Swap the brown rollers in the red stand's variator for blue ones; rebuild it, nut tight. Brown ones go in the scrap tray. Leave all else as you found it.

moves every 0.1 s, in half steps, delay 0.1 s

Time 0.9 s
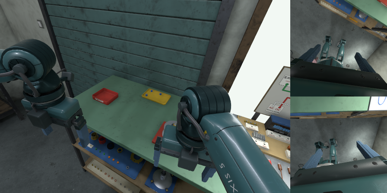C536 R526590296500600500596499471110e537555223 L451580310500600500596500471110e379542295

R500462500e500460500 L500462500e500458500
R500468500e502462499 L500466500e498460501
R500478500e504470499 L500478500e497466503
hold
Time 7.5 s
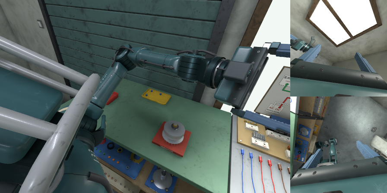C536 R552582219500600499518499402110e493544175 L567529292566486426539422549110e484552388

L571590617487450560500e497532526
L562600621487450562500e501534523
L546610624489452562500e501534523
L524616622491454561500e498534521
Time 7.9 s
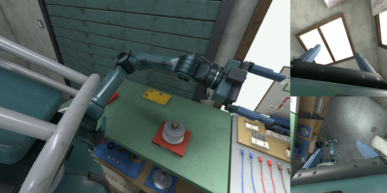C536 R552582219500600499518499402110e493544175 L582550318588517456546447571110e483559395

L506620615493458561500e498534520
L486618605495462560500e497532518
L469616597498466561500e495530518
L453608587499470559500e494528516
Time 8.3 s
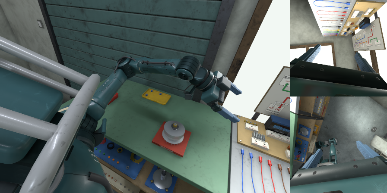C536 R552582219500600499518499402110e493544175 L581576342581555480541471587110e482567400

L443598576498474557500e494528514
L436588565500478554500e493526512
L430576559499482552500e493524512
L428564551500484550500e493520511
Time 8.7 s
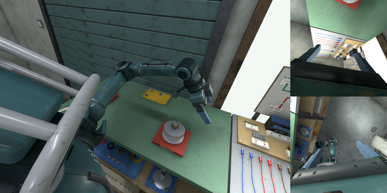C536 R552582219500600499518499402110e493544175 L568597359554584493533487593110e481574404

L430554544501488546500e494518508
L434544537500490542500e494518508
L438534531501492537500e494518508
L444526527502494533500
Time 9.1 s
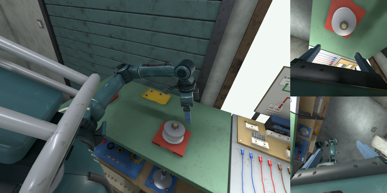C536 R552582219500600499518499402110e493544175 L553608368524597496527497596110e479578406

L450520521500496527500
L460514518501496523500
L469514522503494518500
L480512523504494513500e501510502
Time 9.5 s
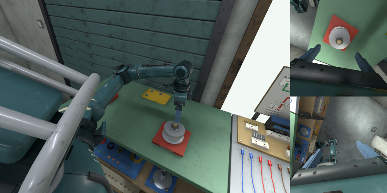C536 R552582219500600499518499402110e493544175 L543612373505600498524501597110e477580407

L489508518504496507500e501512502
L495504510503498503500
hold
hold
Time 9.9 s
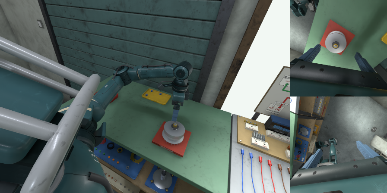C536 R552582219500600499518499402110e493544175 L541613376500600500521500598110e477582408

hold
L507518494500490500460
L513536488500480500460
L516550485500472500460
L516554485500470500460
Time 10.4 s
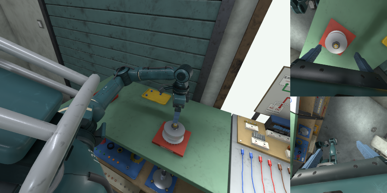C536 R552582219500600499518499402110e493544175 L542617375500600500514500599100e478583408

L511552488500480500460
L507544494500492500460
L502526499500496500460
L500508500500498500467
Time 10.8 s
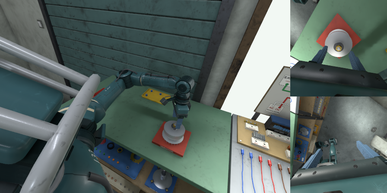C536 R552582219500600499518499402110e493544175 L545628372499600500499500600064e479587407

L500500500
hold
hold
L498518501500502500500
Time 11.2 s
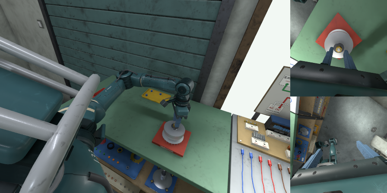C536 R552582219500600499518499402110e493544175 L545629372499600501498499600031e479587407

L498532501500502500469
L501524502
L501508502
hold
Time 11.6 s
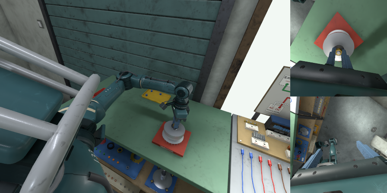C536 R552582219500600499518499402110e493544175 L544633373499600500499500600019e479589408

hold
hold
L500504500500458500500e496492501
L500504500500414500500
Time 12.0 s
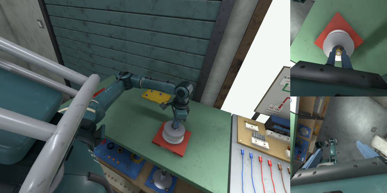C536 R552582219500600499518499402110e493544175 L544633373499600500499500600018e479589408

L500504500498396501500
L501504502498394501500
L501504502500396500500e496496501
L501502502500396500500
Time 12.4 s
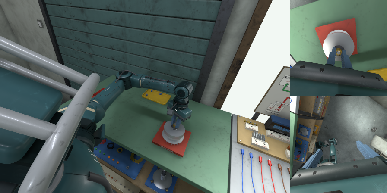C536 R552582219500600499518499402110e493544175 L544633373499600500435500576018e479588408

L501502502500396500500
L501502502500396500500e498496501
L501502502500394500500
L501502502500394500500
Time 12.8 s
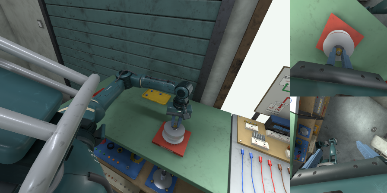C536 R552582219500600499518499402110e493544175 L544633373499600500400499509018e479587408

L501502502500396500500e496496501
L501502502500394500500
L501502502500396500500
L500502500500396500500e496496501
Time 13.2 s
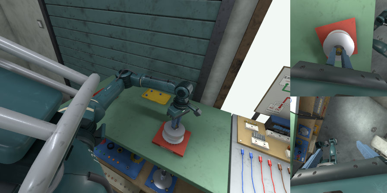C536 R552582219500600499518499402110e493544175 L545633373499600500424500435018e479586408

L500502500500396500500
L500502500498396501500
L500502500498398501500e496494501
L500502500500398500500
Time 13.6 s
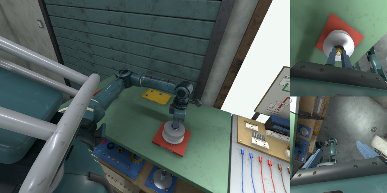C536 R552582219500600499518499402110e493544175 L545633373499600500492500400018e479586408

L500502500500396500500
L500502500500396500500
L500502500500396500500e496496501
L500502500500396500500
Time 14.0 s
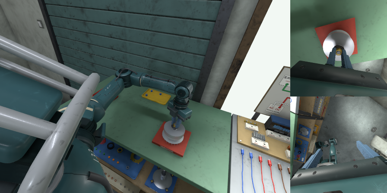C536 R552582219500600499518499402110e493544175 L545633373499600500564501423018e478585408

L500502500500398500500e499490498
L500502500500396500500
L500502500500396500500
L500502500500396500500
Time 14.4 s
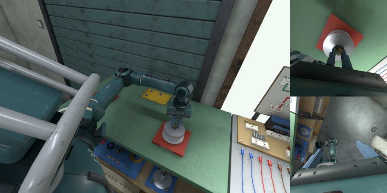C536 R552582219500600499518499402110e493544175 L544633373499600500600501491018e478583407

L500502500500398500500e496496501
L500502500500404500500
L500502500500440500500
L500502500500478500500
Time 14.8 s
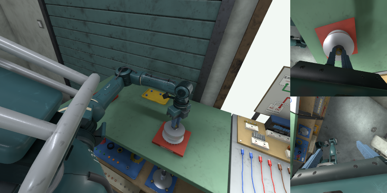C536 R552582219500600499518499402110e493544175 L544633373499600500579501562018e478583407

hold
hold
L500502500500500500510
hold
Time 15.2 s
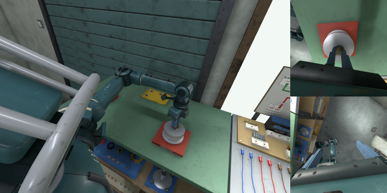C536 R552582219500600499518499402110e493544175 L544633373499600500572501569018e478583407

hold
hold
L500500500499508498500
L500500500500546500500
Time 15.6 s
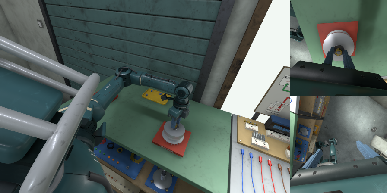C536 R552582219500600499518499402110e493544175 L544633373499600500572501570028e478583407

L500500500500586500500e498498501
L502500499500604500500
L500500500500606500500
L500500500500606500500
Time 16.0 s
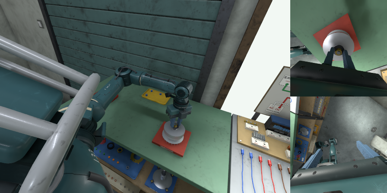C536 R552582219500600499518499402110e493544175 L545633373499600500597501523028e478583408

L500500500500606500500e500502500
L500500500500608500500
L500500500500608500500
L500500500500606500500
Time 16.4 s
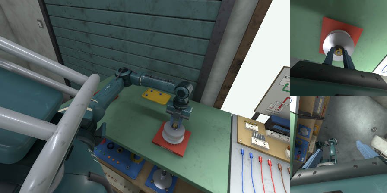C536 R552582219500600499518499402110e493544175 L544633373499600500584501446028e478584408

L500500500500606500500e500500500
L500500500500606500500
L500500500500606500500
L500500500500606500500
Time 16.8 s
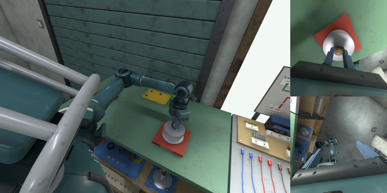C536 R552582219500600499518499402110e493544175 L544633373499600500520500402028e478585408

L500500500500606500500e500500500
L500500500502608499500
L500500500501608498500
L500502500500606500500
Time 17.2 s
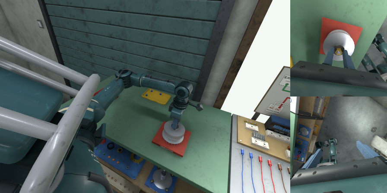C536 R552582219500600499518499402110e493544175 L544633373499600500443500418028e478586408

L500500500500606500500e500498500
L500500500500608500500
L500498500500606500500
L500500500500606500500
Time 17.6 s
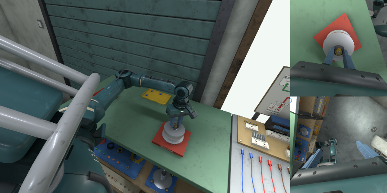C536 R552582219500600499518499402110e493544175 L544633373499600500401499485028e478587408

L500500500502606499500e500500500
L500500500502606499500
L500500500500608500500
L500500500500608500500
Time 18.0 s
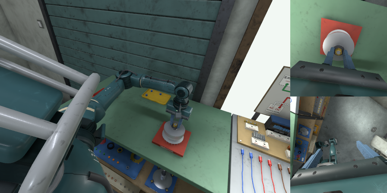C536 R552582219500600499518499402110e493544175 L544633373499600500420499560028e479588408

L500500500500600500500e498500501
L500500500500562500500
hold
hold
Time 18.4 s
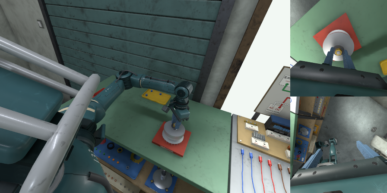C536 R552582219500600499518499402110e493544175 L544633373499600500475500597028e479588408

L500500500500500500472
hold
hold
hold
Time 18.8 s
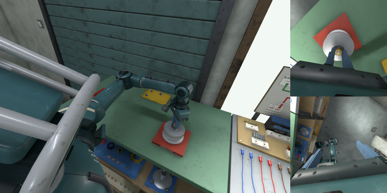C536 R552582219500600499518499402110e493544175 L544633373499600500477500597019e479588408

L500500500500492500500
L500500500500454500500
L500500500500414500500
L500500500500398500500e498494501
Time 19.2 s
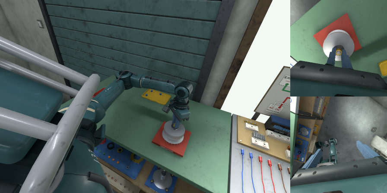C536 R552582219500600499518499402110e493544175 L544633373499600500462500593018e479588408

L500500500500394500500
L500500500500394500500
L500500500500394500500
L500500500500392500500e496496501
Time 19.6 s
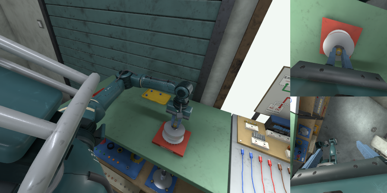C536 R552582219500600499518499402110e493544175 L544633373499600500408499539018e479588408

L500500500500392500500
L500500500500394500500e496494501
L500500500500394500500
L500500500500394500500
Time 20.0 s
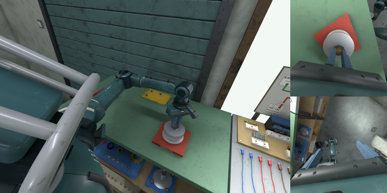C536 R552582219500600499518499402110e493544175 L544633373499600500408499460018e479587408

L500500500500392500500e496496501
L500500500500392500500
L500500500500392500500
L500500500500394500500e494494502
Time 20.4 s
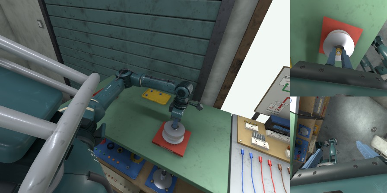C536 R552582219500600499518499402110e493544175 L545633373499600500466500406018e479586408

L500500500500394500500
L500500500500392500500
L500500500500392500500e494496502
L500500500500394500500
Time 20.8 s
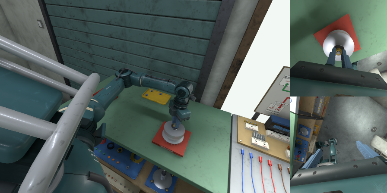C536 R552582219500600499518499402110e493544175 L544633373499600500544501410018e479585408

L500500500500394500500
L500500500500392500500e494494502
L500500500500392500500
L500500500500392500500
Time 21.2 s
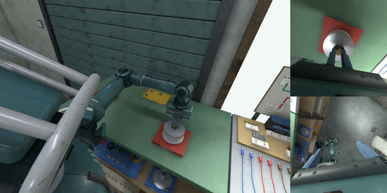C536 R552582219500600499518499402110e493544175 L544633373499600500595501470018e478584408

L500500500500394500500e496494501
L500500500500394500500
L500500500500400500500
L500500500500436500500
